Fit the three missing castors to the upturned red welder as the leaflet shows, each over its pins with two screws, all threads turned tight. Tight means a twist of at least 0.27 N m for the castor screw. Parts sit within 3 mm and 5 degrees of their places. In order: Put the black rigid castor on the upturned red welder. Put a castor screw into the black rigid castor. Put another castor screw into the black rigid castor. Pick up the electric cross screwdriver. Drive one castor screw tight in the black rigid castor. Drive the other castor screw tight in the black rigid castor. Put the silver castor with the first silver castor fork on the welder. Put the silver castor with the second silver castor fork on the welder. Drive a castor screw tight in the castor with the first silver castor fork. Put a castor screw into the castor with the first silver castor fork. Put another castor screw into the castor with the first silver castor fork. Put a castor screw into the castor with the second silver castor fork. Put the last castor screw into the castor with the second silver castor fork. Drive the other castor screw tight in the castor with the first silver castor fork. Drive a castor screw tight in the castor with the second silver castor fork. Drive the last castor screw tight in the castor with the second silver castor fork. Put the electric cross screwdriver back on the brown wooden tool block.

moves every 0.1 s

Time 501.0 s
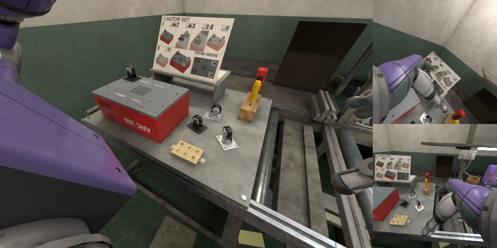C541 R545522271468584545567486573096t515488623i521606624m504606625r487607622e606516203 L493485360577541549553502415096t515512623i521394624m504394625r487393622e412515313 E546541

hold
L501501500
L504503501501503502500
L509507503502507506500
L515513504502510510500
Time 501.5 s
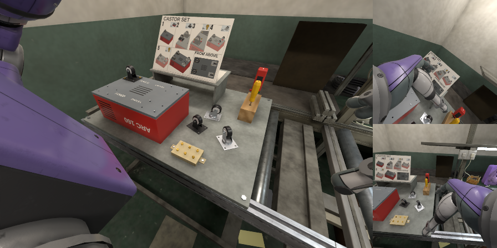C541 R545522271468584545567486573096t515488623i521606624m504606625r487607622e606516203 L495486361577544545548505413096t515512623i521394624m504394625r487393622e412516314 E546541

L520518505504514513500
L523521505506518514500
L525526506508520516500
L526530506510522517500
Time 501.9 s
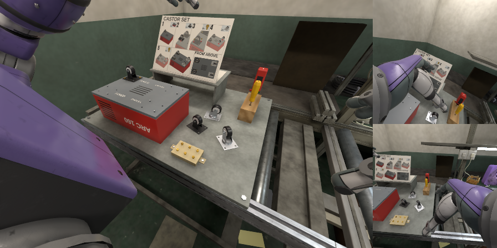C541 R545522271468584545567486573096t515488623i521606624m504606625r487607622e606516203 L505496362576558530522521405096t515512623i521394624m504394625r487393622e413520315 E546541

L525532505513523517500
L522534505515524516500
L519535506517523515500e501526501
L514534507519521513500e496517496
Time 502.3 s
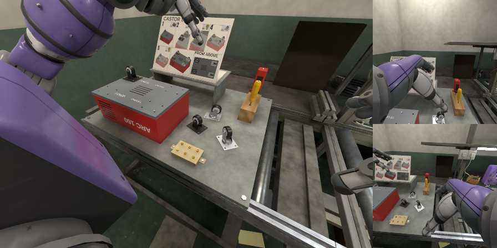C541 R545522271468584545567486573096t515488623i521606624m504606625r487607622e606516203 L514511364568571519481542411096t515512623i521394624m504394625r487393622e415530317 E546541

L510535507520520512500
L506532508520517510500
L503529508520513508500e494518493
L500527508519510507500e493514492
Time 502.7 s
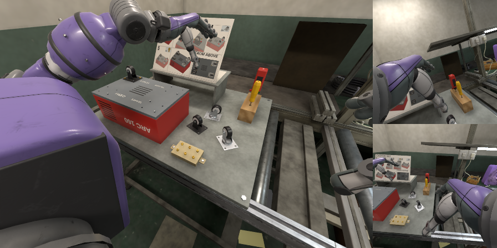C541 R545522271468584545567486573096t515488623i521606624m504606625r487607622e606516203 L517526368562574525453561436096t515512623i521394624m504394625r487393622e413538315 E546541

L497523507518508506500e494513492
L496518506515506505500e495511493
L496516506512504504500e496508494
L497510505509503502500
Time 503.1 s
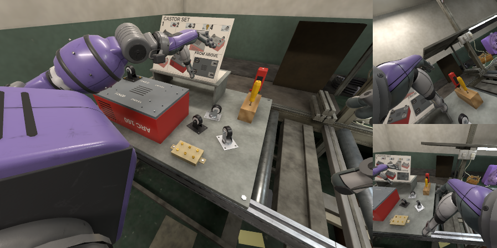C541 R545522271468584545567486573096t515488623i521606624m504606625r487607622e606516203 L516534371559572537443569456096t515512623i521394624m504394625r487393622e410543312 E546541

L498506503505502501500
L499503501502500501500
hold
L500500499500500500500
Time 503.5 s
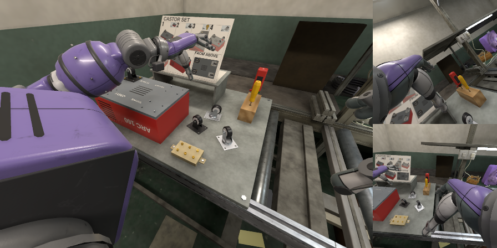C541 R545522271468584545567486573096t515488623i521606624m504606625r487607622e606516203 L515536372559571539441571461096t515512623i521394624m504394625r487393622e410544311 E546541

hold
hold
Lr500501500
Li501500500m501500500r500518501
Li502500500r501548490
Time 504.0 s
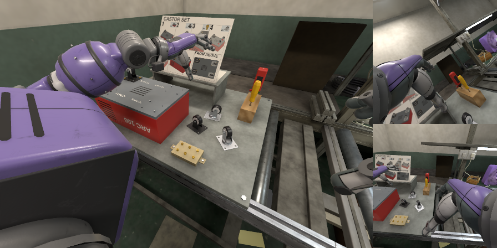C541 R545522271468584545567486573096t515488623i521606624m504606625r487607622e606516203 L515536372559571539441571461096t515512623i522395624m505394625r488406623e410544311 E546541

Li502500500m502500500r502562461
Lr502542450
Lr502516458
Lr501502485
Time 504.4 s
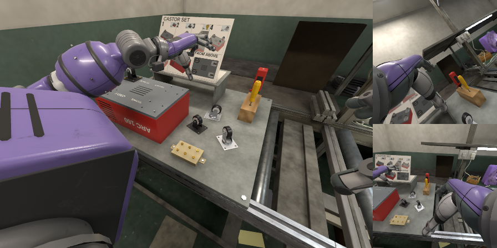C541 R545522271468584545567486573096t515488623i521606624m504606625r487607622e606516203 L515536372559571539441571461096t515512623i523394624m506394625r490460570e410544311 E546541

Lr500501494
R501499500 L500500499t500498501i500505501m500502500r500500497
R505491500502500503500 L502503490503501499500t500493501i500511501m500508500
R510481500505500506500 L503507478506502498500t500489501i501514501m500512500
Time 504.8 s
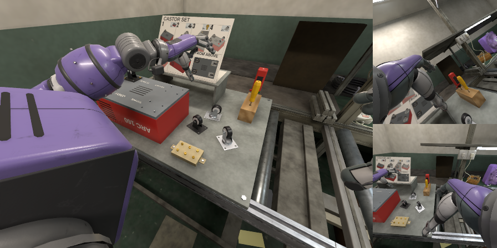C541 R546519271466582547568487572096t515488623i521606624m504606625r487607622e606517201 L516537369560569541442573464091t515507624i523403626m506399625r490460566e410546310 E546541

R516471501508500509500 L504512467510502497500t500488501i501512500m500512500
R520463501511499512500 L504517461513502497500t500488500i500511500m500512500
R523458500512499513500 L498526468513497498500t500488500i500511500m500512500
R525457498513500511500 L491534481511491500500t500488500i500504500m500512500
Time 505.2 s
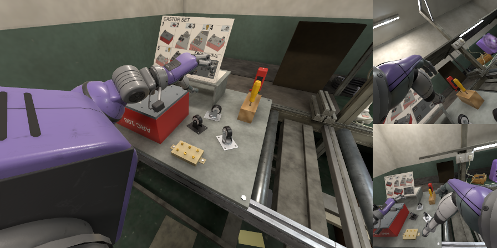C541 R555502272453566558569487571096t515488623i521606624m504606625r487607622e608521193 L515546355561558554445580476060t515492624i524418626m506415625r490460566e409564299 E546541

R527457495515500509500 L489539495508487503500t500495500i500505500m500505500
R528458492517499507500 L490542506504484505500t500497500m500504500
R529460489518499503500 L497542508501484507500i500501500
R529462486518500500500 L506541505500484510500t500487498i499506499m500508498r500499498
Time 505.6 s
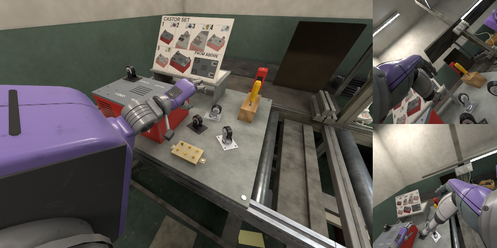C541 R567483268448546572570475567096t515488623i521606624m504606625r487607622e609526184 L512564357541559569445577468051t515487624i524421626m506421625r490460566e417585285 E546541

R528465484518501498500 L519534498500485512500t500498500i500501500m500501500r500499500
R526469484518502495500 L529523493500487514500i500499500r500500501
R524474485517503492500 L533514492499489515500
R522480486515504490500 L530509494497491516500i500499500
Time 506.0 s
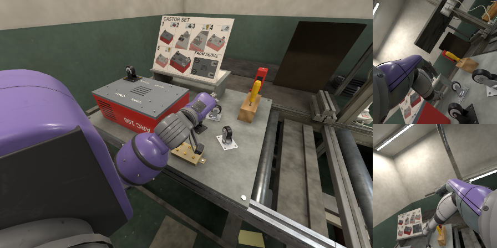C541 R578469262454531583568452556096t515488623i521606624m504606625r487607622e608531177 L523574355515565574437564456048t515485624i524421625m506422625r490460566e439598284 E546541

R519486488513505489500 L523508498496492516500
R517490489512505487500 L518509501495492516500
R515495492510506486500 L512509502494492516500
R515498494508507485500 L508508503494492515500
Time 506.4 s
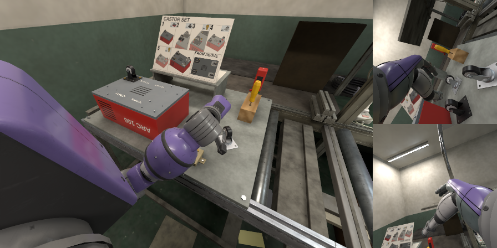C541 R586465258467524591560431540096t515488623i521606624m504606625r487607622e607536172 L529578355489571569430544444049t515485624i523421625m506422625r490460566e458598292 E546541

R514503496507507485500e496511488 L505508504494492514500
R513507498506507485500e495511487 L503509506494493514500
R513512501504508485500 L498513509495494511500
R513516504502509484500 L492518512497496507500
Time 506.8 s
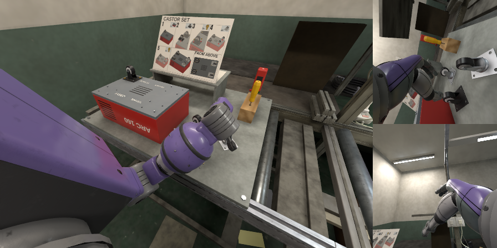C541 R593469257484523596546416528096t515488623i521606624m504606625r487607622e605541166 L528583358469572562430526434049t515485624i523421625m506422625r490460566e468596296 E546541

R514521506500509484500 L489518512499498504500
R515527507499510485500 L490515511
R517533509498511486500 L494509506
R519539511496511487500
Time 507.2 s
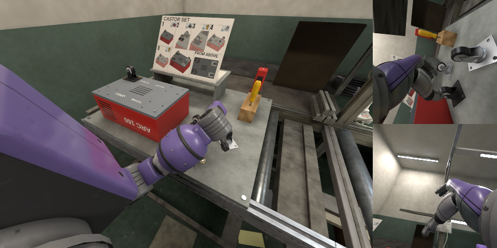C541 R601482261505527596529407524096t515488623i521606624m504606625r487607622e602549162 L525588362466572561430524433049t515485624i523421625m506422625r490460566e463596296 E546541

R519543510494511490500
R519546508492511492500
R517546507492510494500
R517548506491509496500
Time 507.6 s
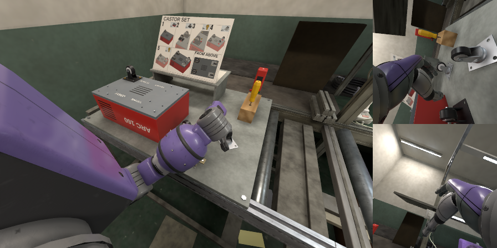C541 R610503264524535590522407530096t515488623i521606624m504606625r487607622e597557158 L525588362467572561430524433049t515485624i523421625m506422625r490460566e463596296 E546541

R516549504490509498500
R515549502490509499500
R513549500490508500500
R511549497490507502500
